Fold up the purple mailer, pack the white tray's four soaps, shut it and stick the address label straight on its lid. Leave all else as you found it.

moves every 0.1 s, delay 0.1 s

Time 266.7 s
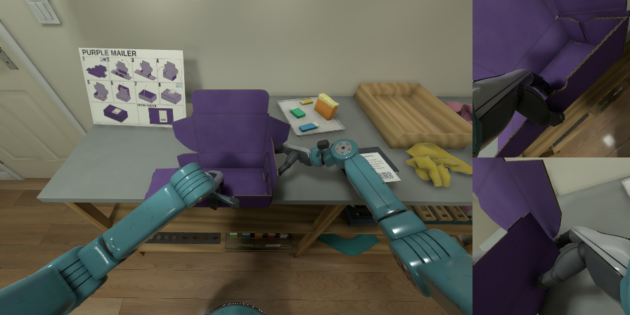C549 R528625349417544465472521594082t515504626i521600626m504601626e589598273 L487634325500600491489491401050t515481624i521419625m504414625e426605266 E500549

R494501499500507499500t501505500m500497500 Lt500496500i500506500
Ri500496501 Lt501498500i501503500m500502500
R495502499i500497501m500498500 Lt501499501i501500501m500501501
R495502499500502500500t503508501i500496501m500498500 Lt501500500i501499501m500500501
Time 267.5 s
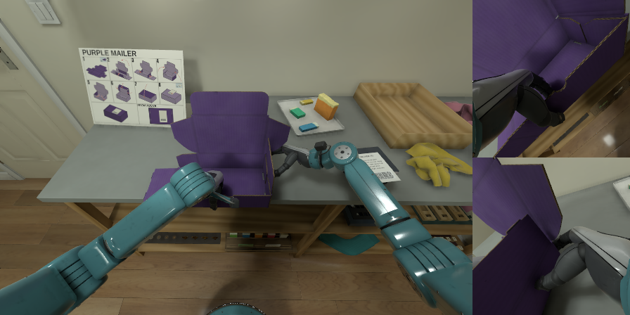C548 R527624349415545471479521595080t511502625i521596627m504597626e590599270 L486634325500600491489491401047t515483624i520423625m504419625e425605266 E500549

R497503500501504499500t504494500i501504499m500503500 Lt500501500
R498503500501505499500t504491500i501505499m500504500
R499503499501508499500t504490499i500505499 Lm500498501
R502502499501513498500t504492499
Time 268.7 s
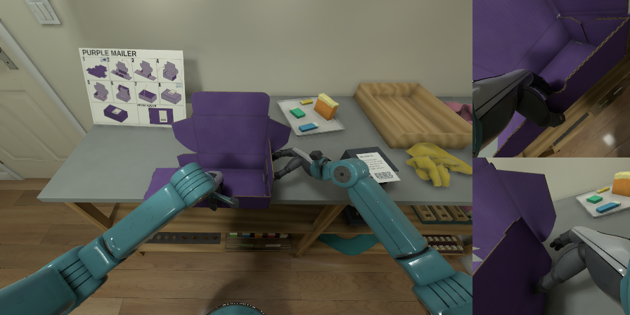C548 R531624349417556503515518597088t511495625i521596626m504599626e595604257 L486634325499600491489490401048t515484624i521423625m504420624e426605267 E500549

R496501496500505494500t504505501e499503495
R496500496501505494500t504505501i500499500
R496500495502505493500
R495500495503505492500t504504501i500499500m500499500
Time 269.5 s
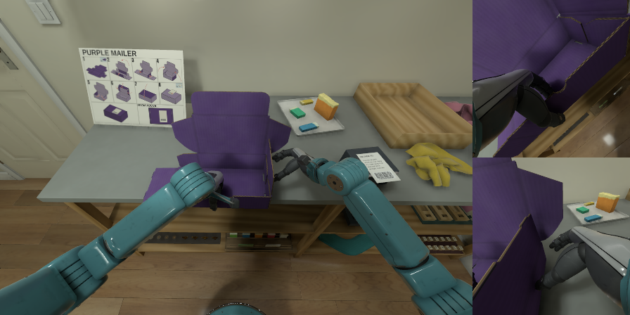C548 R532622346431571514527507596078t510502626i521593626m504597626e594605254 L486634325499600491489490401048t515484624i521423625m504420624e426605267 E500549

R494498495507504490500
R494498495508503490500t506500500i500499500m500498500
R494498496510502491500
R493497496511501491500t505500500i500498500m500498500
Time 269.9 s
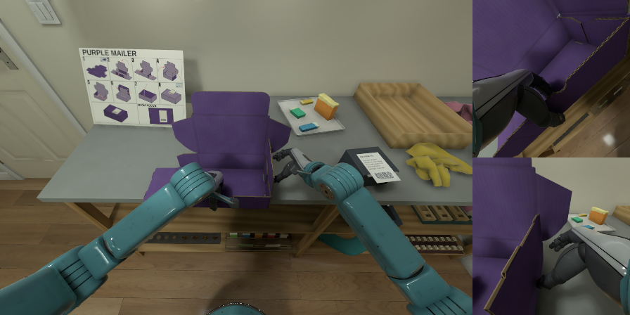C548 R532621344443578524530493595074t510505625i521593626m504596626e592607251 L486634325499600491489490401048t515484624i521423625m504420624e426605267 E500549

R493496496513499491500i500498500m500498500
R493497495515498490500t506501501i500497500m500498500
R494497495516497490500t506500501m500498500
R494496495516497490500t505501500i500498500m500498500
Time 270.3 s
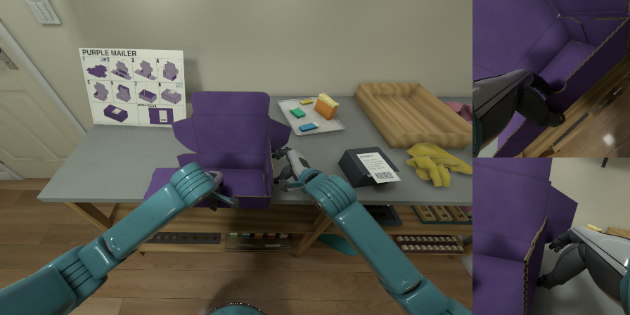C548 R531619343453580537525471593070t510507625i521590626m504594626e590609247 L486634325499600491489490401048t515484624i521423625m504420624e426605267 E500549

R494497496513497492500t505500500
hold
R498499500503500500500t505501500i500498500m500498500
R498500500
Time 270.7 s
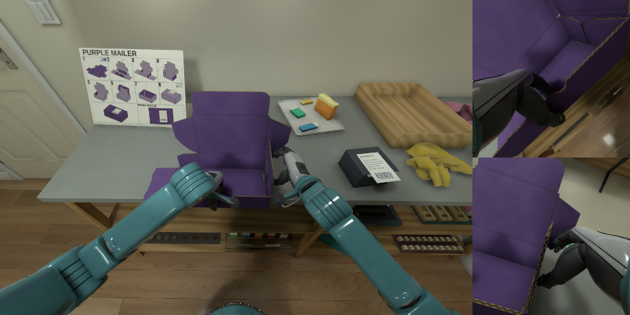C548 R530618342460579547518457588068t511508625i521589626m504592626e590610243 L486634325499600490489490401048t515484624i521423625m504419624e426605267 E500549

Rt504502500
Rt505503500i500498499m500498499
Ri500498499
Rt505504500i500497500m500497500
Rt505505500i500496500m500496500
Rt504506500m500496500
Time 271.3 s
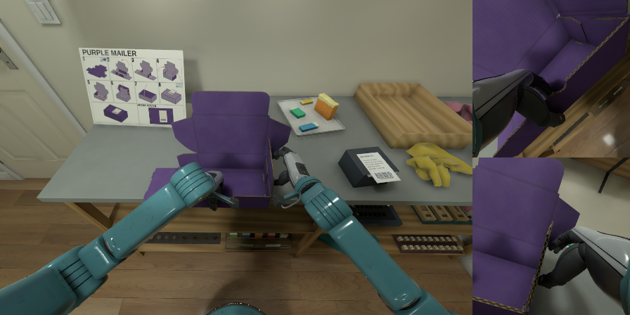C548 R530618342460578547518456588062t511509625i520585626m504588625e590610242 L486634325499600491489491401048t515484624i521423625m504419624e426605266 E500549

R498499501501499501500t504504500m500497500
R497498501501493500500t504506500i501496500m500496500
R495498501502486500500t504505500
R495498500502482500500t504506500i500496500m500496500
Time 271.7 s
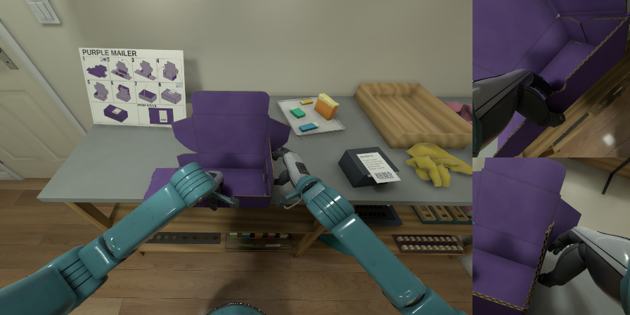C548 R530618342457578545512455589054t511513624i521581626m504583625e592609243 L487634325499600491489491401048t515484624i521423625m504419624e426605267 E500549

R493498498502481500500t503506499i501494499m500496500
R492499497501480499500t502506499i502493499m500496500
R491500496501480498500m500496500
R491501497501480496500t501501500i502495500m500498500
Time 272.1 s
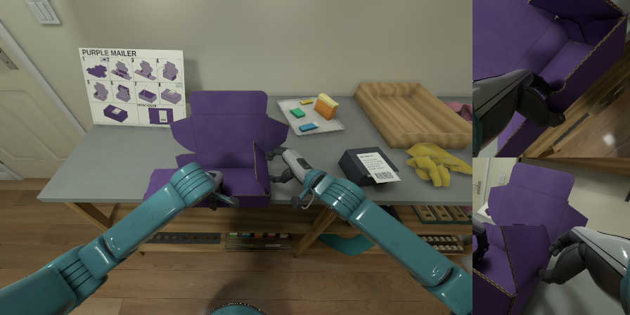C548 R528617342448578535488453587045t514520624i519580625m504579625e605600251 L486634325499600491490491401048t515484624i521423625m504419624e426605267 E500549

R491501496501481494500t501499501
R491501496501482492500t503497501i501498500m500501500
R491502496500483491500t503495501i501500500
R491503496500483491500t503495500e509462531
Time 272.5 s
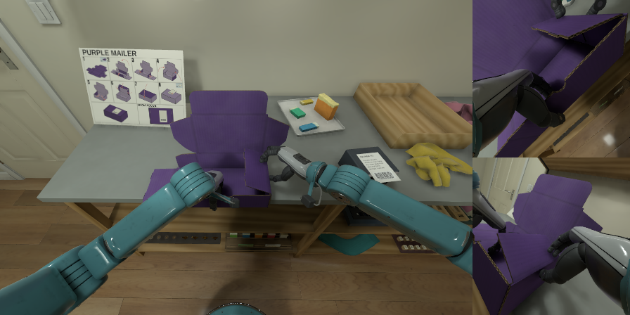C548 R525617341449583524462453580043t512520624i521577625m504578625e614587261 L486634325499600491490491401048t515484624i521423625m504419624e426605267 E500549

R492504495500483490500
R492505494500483490500t504497500
R492505494500483490500t503500500i500499500m500499501
R493505494500483490500m500501501
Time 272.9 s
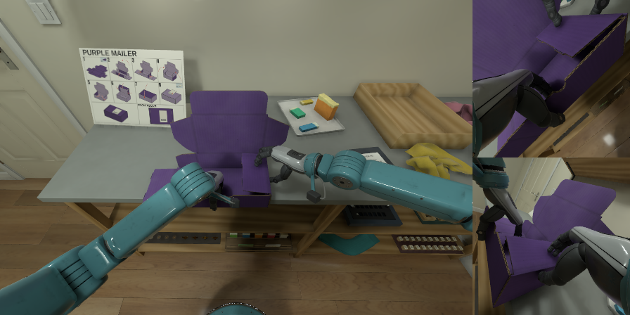C548 R523618339457589515438459567048t513515624i521578625m504579625e616572274 L486634325499600491490491401048t515484624i521423625m504419624e426605267 E500549

R494505494500483490500t503506500i500497500m500499500
R496506495500484490500t503507500i500496500
R496505495500484490500e490485515
R495505493500483491500t502506500m500497500e490496511
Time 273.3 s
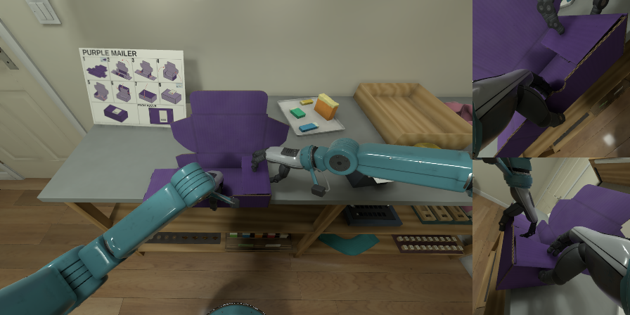C548 R522619338467594508420468550044t514518624i521575625m504580625e614557284 L486634325499600491490491401048t515484624i521423625m504419624e426605267 E500549

R495506493500482491500i500499500
R495506493500482491500t502506500i500498500m501497500
R495507492500483491500m501497500
R495507492500483490500t503507499i500497499m501497500
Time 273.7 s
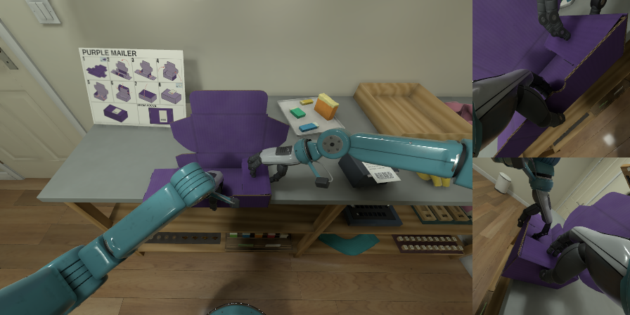C548 R522620335479598503406479528040t512520624i521573625m504578625e609556288 L486634325499600491490491401048t515484624i521423625m504419624e426605267 E500549

R496507493501484491500i500498500m500497500
R497505494500490494500
hold
hold
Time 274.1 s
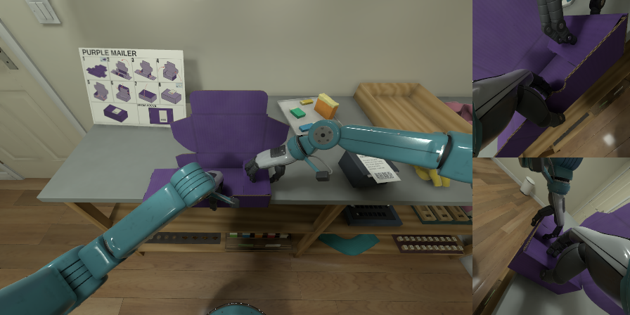C548 R521621334489599502401488511038t512520624i521571625m504575625e605556291 L486634325499600491490491401048t515484624i521423625m504419624e426605266 E500549

R498504497
Rt504506500
R497506496499498496500t504508499i500498499m500499500
R497510494499497489500t504509499i500497499
R497514493498496484500m500499500e480486516
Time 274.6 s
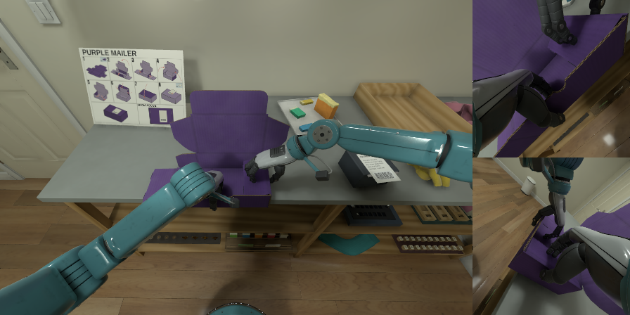C548 R521621334490600502401490510038t512521624i521571625m504575625e604556292 L486634325499600491490491401048t515484624i521423625m504419624e426605267 E500549

R497514493498495482500i500498500
R498513494499496484500t503511499i500497500m500497500
R500512495499498489500t503512499i500496500
R501511497499499494500t503513498i500495500m500496500
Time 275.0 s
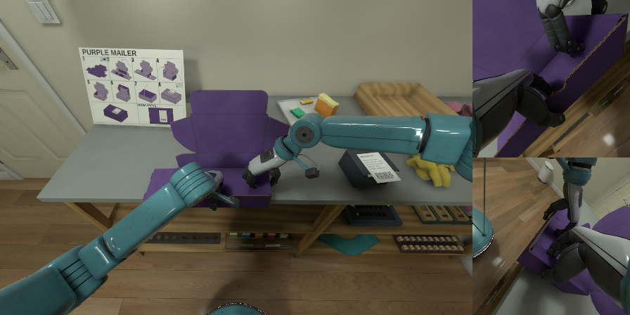C548 R522625332513599501401513504034t513522624i521569624m504574625e596550298 L486633325499600491490491401048t515484624i521423625m504419624e426605266 E500549

R502511497499500496500t502513497i500494499m500496499
R502510497t502514497i500494499m500496499
R502508498500500500500t501514497i500494499m500496499
R503506498500500503500t501514497
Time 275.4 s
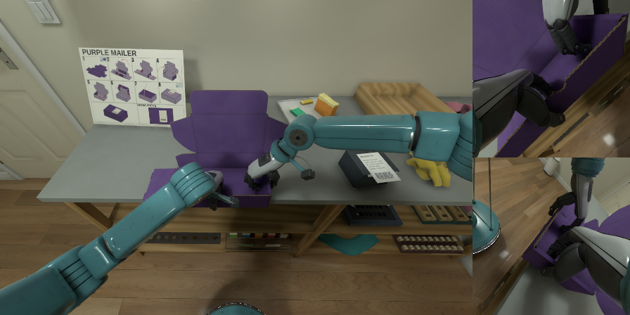C548 R523627331520598500402520504024t514528623i520564624m504569624e594549299 L486633325499600491490491401048t515484624i521423625m504419624e426605267 E500549

R504505498499500504500t501515496i500494499m500497500
R504504498499500505500t501515496i500492498m500497500
R505504498500501506500t502515496i500489497m500495499
R506504498500501507500t502516495i500487496m500494498
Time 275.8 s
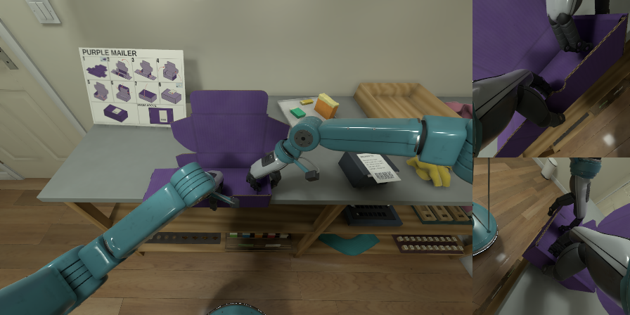C548 R524627331514599500401514504020t513531623i521565625m504567624e597551297 L487633325499600491489491401048t515484624i521423625m504419624e426605267 E500549

R506503497500500508500t502516495i500486496m500493498
R506502497500500509500
R507502497500500509500t501516495i499484495m500492497
R506502498500500507500t501517495i499482494m501491497
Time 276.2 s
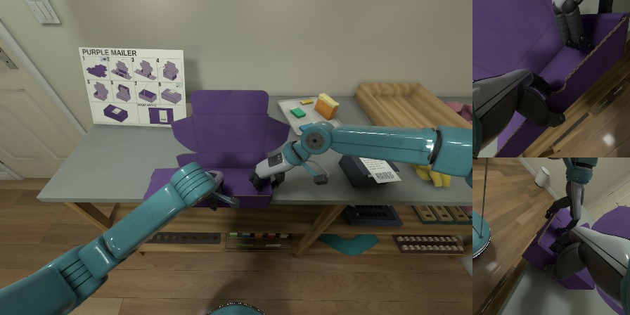C548 R525627331502600501400502505017t514534622i521565625m504567625e603554293 L487633325500600490489491401048t515484624i521423625m504419624e426605266 E500549

R504501499500500504500t501517494i499481493m501490496
Ri500480493m501489496
Rt502517493i500479492
Rt502518493i499479492m500489496
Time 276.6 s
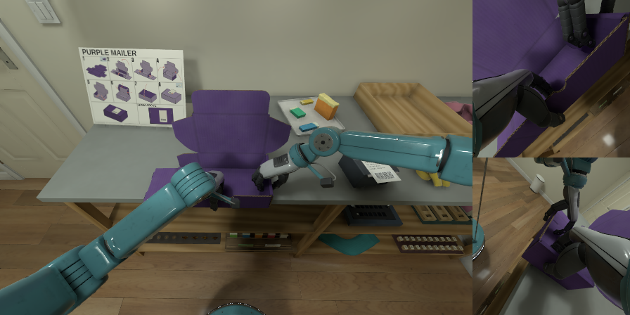C548 R526627331496600501400495505014t513537622i521564625m505566625e606557290 L487633325500600490489490401048t515484624i521423625m504419624e426605266 E500549

Rt501519493m500490496
Rt501519492i499482493
Rt502520492i500484494m500495499
Rt502518493i500485494
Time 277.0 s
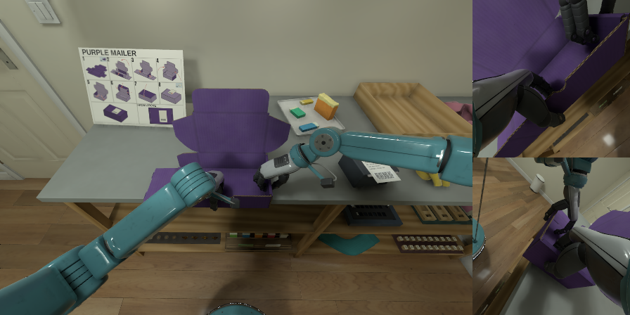C548 R527627331496600501400496506004t513540621i520558623m505559623e606557290 L487633325499600490489490401048t515484624i521423625m504419624e426605267 E500549

Rt502520491i499486494m500495498
Rt501517493i499488495
R500501499t501512496i500491497m500497499
Rt500508497i500493497m500498499
Rt500506498i500494498m500499499
R500502500t500504499m500499499
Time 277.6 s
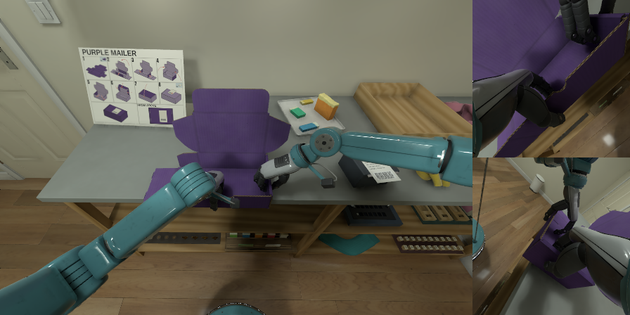C548 R527627330495600501400495506005t513539622i521558624m504560624e606557290 L487633325500600490489490401048t515484624i521423625m504419624e426605266 E500549

Rt499503499i500494498
R501501500t499504499i500493498m500498499
Ri500494499m500498500
Rt500503500
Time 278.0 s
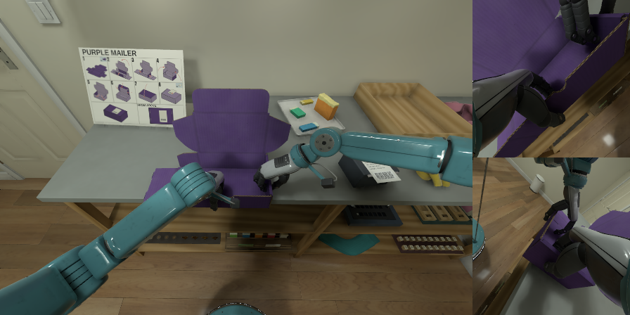C548 R527627330495600501400495506006t512539622i521558624m504560623e606557290 L487633325500600490489491401048t515484624i521423625m504419624e426605266 E500549

hold
Rm500497499
Rt501502500i500497499m500498499 L499496499501502501500t500501500i500497501e496496503
Rt501500500i501499499 L501479499505504500500t500503501i500496501
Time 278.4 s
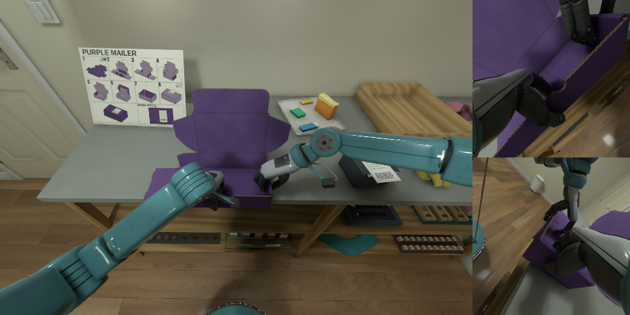C548 R527627330495600501400495506006t512538623i521558625m504560624e606557290 L487633325499600491489491401049t515484624i521422625m504419625e426605266 E500549

Rt501499500m500500501 L501462500508508499500t500502500i500499500m500502500
Rt501499500i501500500m500501501 L499457499507513498500
R500501500t501499500 L499460501506517498500t500497500i500504500m500505500
Rt501500500i499498500 L500465502504518499500t500495500i500503500m500501500
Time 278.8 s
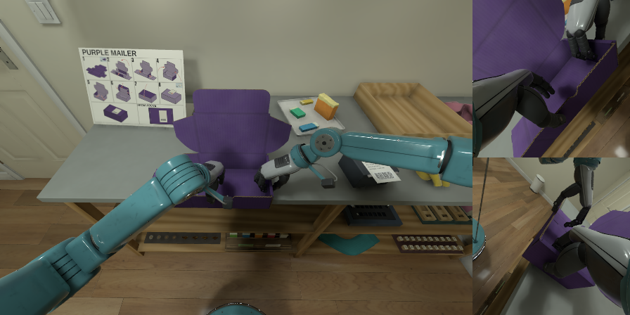C549 R527627330496600501400495506009t513536623i522559625m504560625e606557290 L487619325500600501474501403052t515486624i521420625m504420625e422602269 E500549

Ri499498500 L506474505503517500500t501485498i500509499m500503499
Rt500501500 L513486508501517500500t502472494i499517497m500508498
L519495510500517500500t500501500i500501500m500502500
Ri500500499 L521498512499517500500t499506502i500499501m500503501
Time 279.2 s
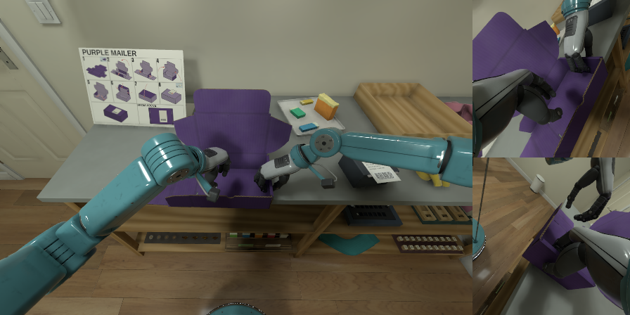C549 R527628330496600501400495506009t513536624i521559625m504561625e606557290 L490610327501600504451504413023t516467622i521433624m504426624e420597275 E500549

Rt501500500 L522499512499516500500t499509503i500498502m500503501
L522500512500516500500
Ri500499500 L522500511500517500500t500496500i500505500m500505500
Rt502503500i500498500 L522500511500517500500m500504500
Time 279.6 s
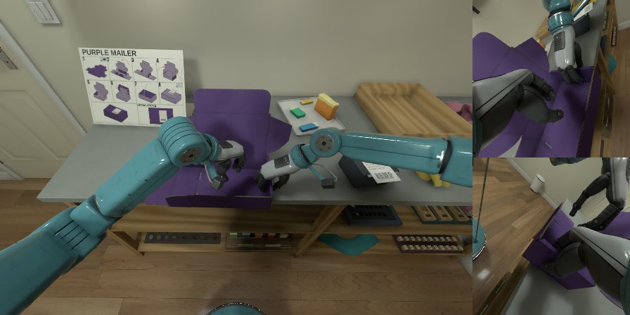C549 R527628330496600501400496505009t514536624i521559625m504561625e606557290 L500610332501600503432503427031t515476625i521431626m504429625e424594281 E500549

L522500512500516500500t500495500i500505500m500504500
L521500512499516501500m500505500
Rt501502499m500499500 L521499512499517501500t500496500i500505500m500505500
L522499512500517500500t500496500m500505500
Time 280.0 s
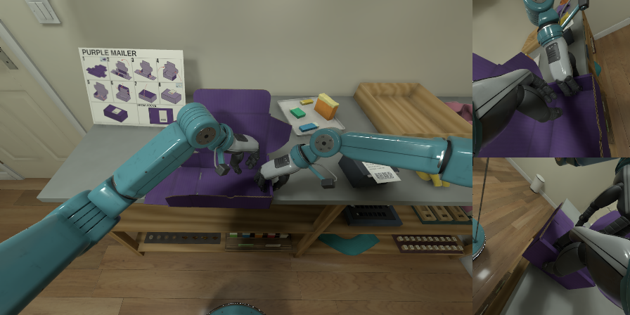C549 R527628330496600501400496506008t515536624i521559625m504561625e606557290 L509610337501600501416501446021t515471624i521436626m504434625e431589287 E500549

L522500512500516500500t500496500i500505500m500505500
Rt500501500i500499500 L522500511500516500500t500496500m500505500
L521500511500517500500t500495500i500505500m500505500
Rt500500501m500501500 L521500512500517501500t500498499i500502499m500501500
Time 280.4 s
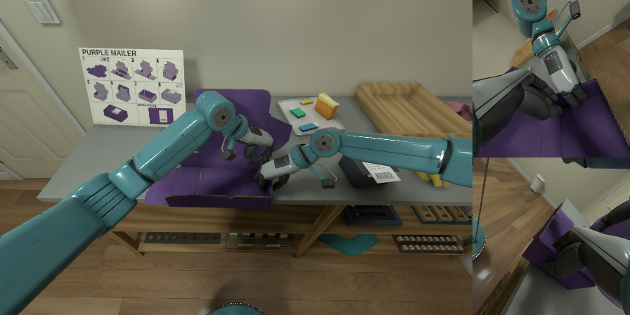C549 R527628330496600501400496505009t515536624i521559625m504560625e606557290 L518609342501600501405501468011t515466624i521441626m504440625e440583293 E500549

L520503511500515501500t501488496i500509497m500504498e526478511
L519509509500513500500t500498500i500503500m500502500e522480509
L512510507500510500500t499499501i500502501m500504501e516485506
L505506504t499501502i500501501m500503501
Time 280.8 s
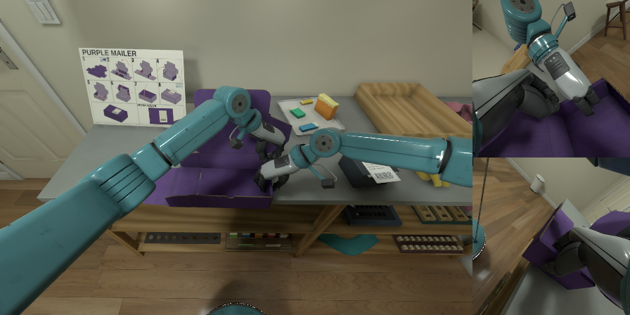C549 R527628330496600501400495506009t514535625i521559625m504561625e606557290 L526612346500600500401500489000t516460623i521446625m504444625e450574297 E500549

Ri499500500 Lt500498501i500504500m500505500
Lt500496500m500504500
Lt501488496i500508497m500504498
Ri501500500 L500501500t503473488i498518492m500509496
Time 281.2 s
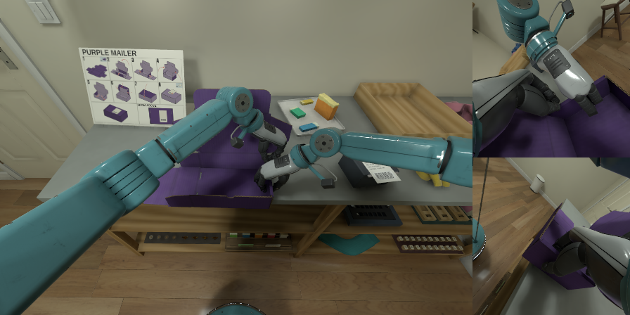C549 R527627330496600501400496505010t514535625i520559625m504561625e606557290 L527612347500600500400500491000t515460625i521448626m504448625e452572298 E500549

Ri501499500m500499500 L501507499t504470485i498521490m500510495e499499500
Rt501503499i501498500 L502513498500501500500t503479490i498515493m500506497e499499501
Rt501504498i500497499m500498500 L501515499t502489495i498509496m501502499e499500501
Rt501505498i500496499m500498500 L500513500t502498499i501503499m501499501e499501500
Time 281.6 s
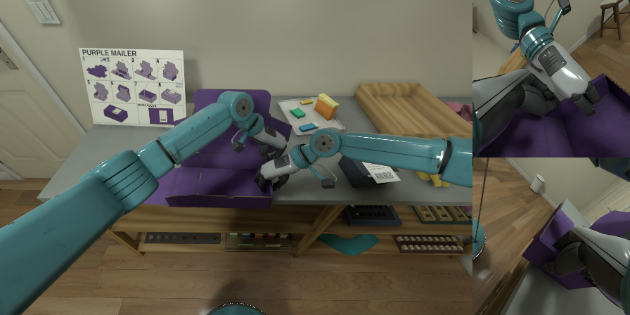C549 R527628330496600501400495506008t515536625i521559626m504560625e606557290 L527616346500600500400500492000t512455623i518449625m503452623e452572298 E500549

L498511500t503493498i503506498m501500501
Lt504479490i499516493m500504498
Rt501505499 Lt506466481i497524487m501509496
Rt501506498i499496498m500498499 Lt506465479i498525486m501509495
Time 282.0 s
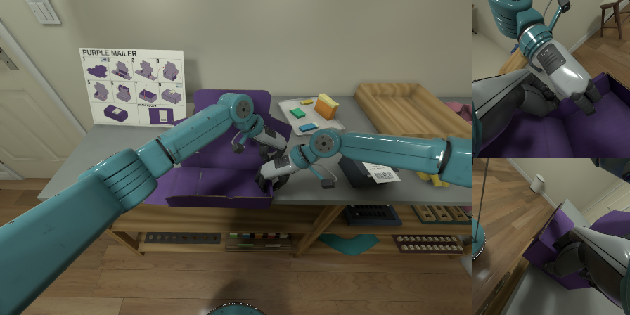C548 R527628331496600501400496506007t515537624i522558625m504559625e606557290 L528616347500600501400501492000t513456623i519449625m504453623e452572299 E500549

Rt501507498 Lt507466480i499526486
Ri499495498 Lt507470484i498521489m502507497
Ri500496499
Lt506470483i497522488
L499510499t506469482m501508496
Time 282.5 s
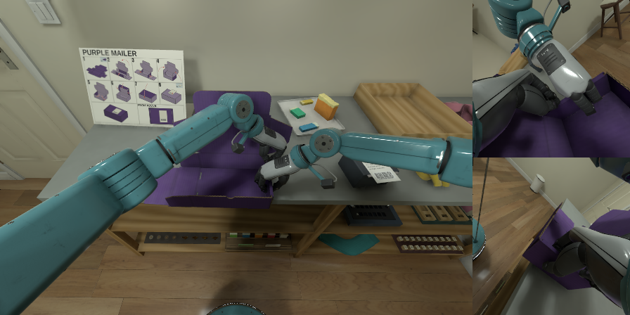C548 R527628330496600501400496505006t515537624i521557625m504559625e606557290 L527616347500600501400500492000t514454623i522451625m504453623e452572299 E500549

Rt501510497i500493498m500497499 Lt506468482i497523487
R500500501500499499500t502514496i499491497m500496499 Lt506467481i497524487
Rt501507498i500496498m500498499 Lt507467480i497524486
R500499501499499498500t500499500i500501500m500501500
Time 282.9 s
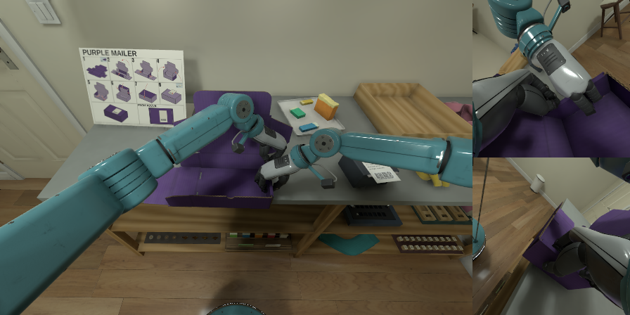C548 R527628330496600501400496505005t515537624i521557625m504558625e606557290 L528616347500600501400500492000t513454623i521451625m503453623e452572299 E500549

R500499501499498498500 Lm502508496
Rt500499500i500501500m500502500
R501500501500499499500m500501500
R501500501500499498500t500500499i500501500m500501500
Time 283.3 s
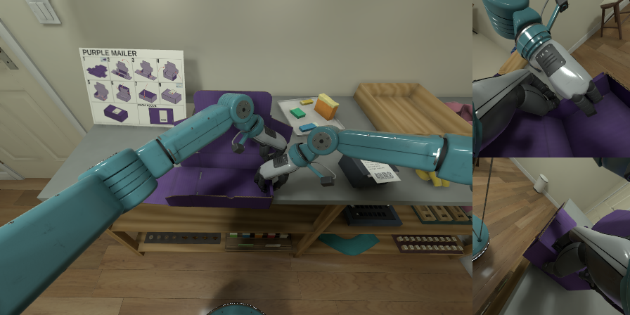C548 R527627330498600500400498503009t514535624i521559625m504559625e605556291 L528616347500600501400500492000t513454623i521451625m503454622e452572299 E500549

R500490501t500497500i500503500m500502500
R500471501500499500500t500497500e504482501
R501464501t501500500i500499500m500500501
R502471501t502513497i499491498m500496499
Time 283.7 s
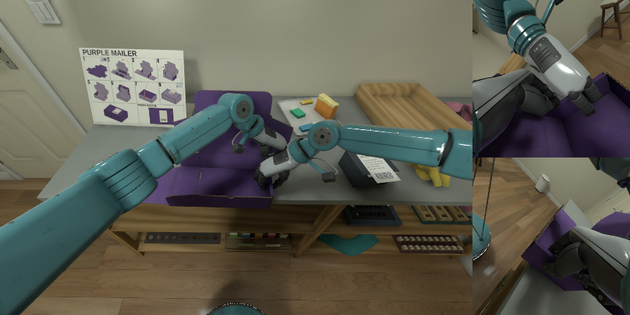C548 R527622330500600501400500502013t514533624i521561625m504561625e605553292 L528616347500600501400501492000t513454623i521451625m503454622e452572299 E500549

R502484500t501501500i500498500m500498500
R501493501t501505499i500497499m500497499
Rt501514495i499491497m500494498
Rt500501500i500499500m500499500
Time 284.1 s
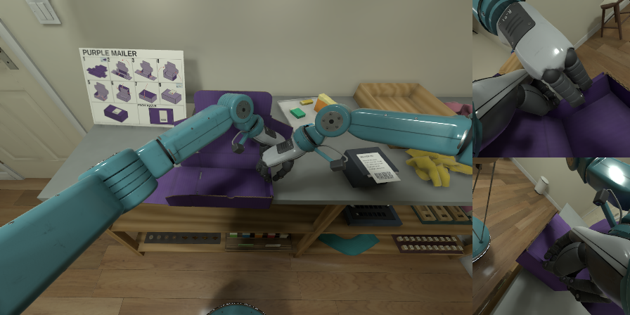C548 R527614330500600501400500501005t516538623i521557625m504559625e607549291 L528616347500600501400501491000t513454623i521451625m503454622e452572299 E500549

Rt501506498i500495499m500498499
Rt500493502i501503501m500503501
R501502500t501500500i500499499m500499500
Rt499495502i500501501m500500501 L498508500
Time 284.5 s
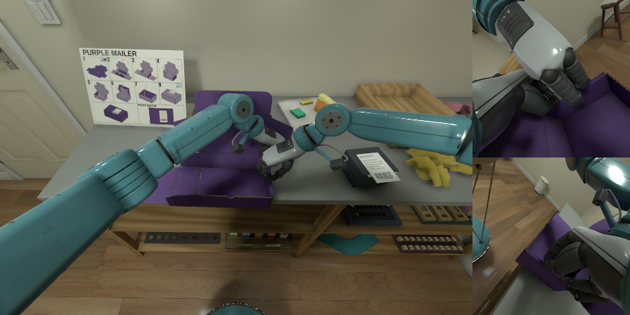C548 R527613331500600501400500501000t516543622i521554624m504556624e607549291 L528616347500600501400501492000t513454623i521451625m503454622e452572299 E500549

Rt499500502i500498501m500497501 L499507500e498498502
R501501501m500497501 L499506500e497496503
R501503501t500503500i500496500m500496500 L498505500e497498501
R501508501t500502500i500499500m500499500
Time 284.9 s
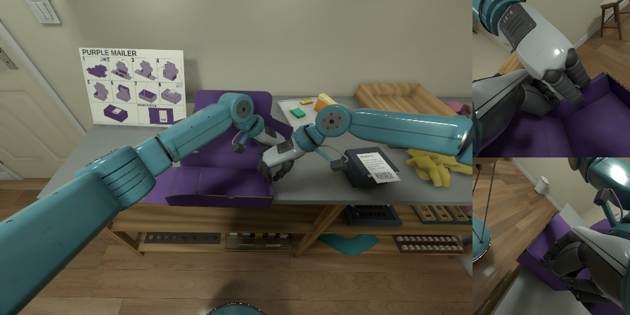C548 R528614330500600501400500501000t515540625i521554625m504555625e607549291 L527616347500600501400500492000t513454623i521451625m503454622e451570299 E500549

R500512501t501511496i499493497m500497498
R500512500t503524490i498485493m501493496
R501513500500500499500t504528487i498483492m501492496 Li497525486
Rt504519492i500489495m500496498
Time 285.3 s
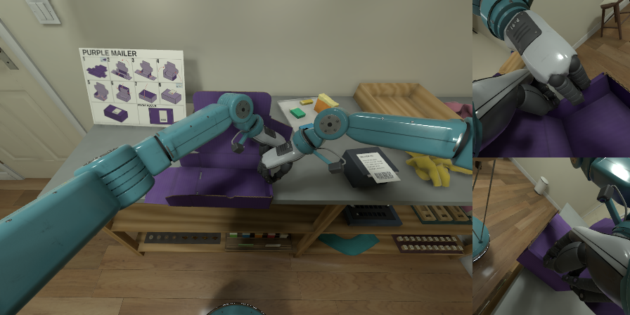C548 R527616330499600501400499501000t514543624i520550624m504551624e607550291 L527616347500600501400500491000t513453622i521450625m503454623e451570300 E500549

Rt503510496i502496499m500499500
Rt502501499i500502501m500502501
Rt502507497i499499500m500500501
Rt504522490i498489495m500495498
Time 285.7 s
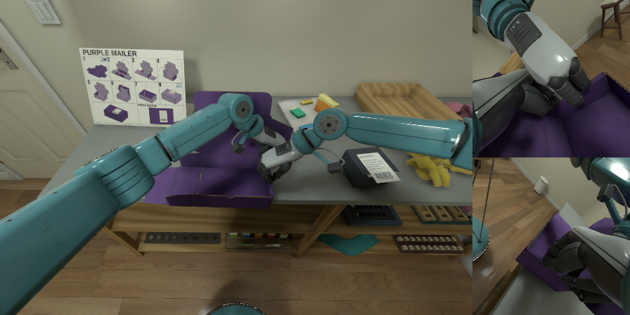C548 R527616331499600501400499502000t513542624i522549624m504551624e607551291 L527616347500600501400500491000t513453622i521450625m503454623e451570300 E500549

Rt506535480i498481489m500490494
Rt507536479i498480488m501490494
hold
R504509500t508531482i498481489m502492495 L498502499t507468481i497525486
